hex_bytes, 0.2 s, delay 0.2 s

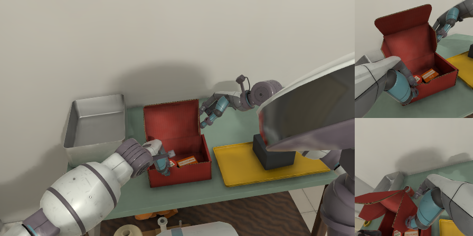R 37 716 951, -79 55 -27, -19 20 96, 40, tips 21 16 154, 21 98 155, 8 54 93. L -95 802 793, 28 95 13, 14 9 -99, 0, tips 22 -46 151, 29 -63 154, 6 -63 152. Base. Camera 883, -4 60 80, 100 7 0

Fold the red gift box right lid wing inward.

85081885C7797FE85DBCC7FD8188008007DD800800800800800800800800800800FEE800800800800800800800800800800800800
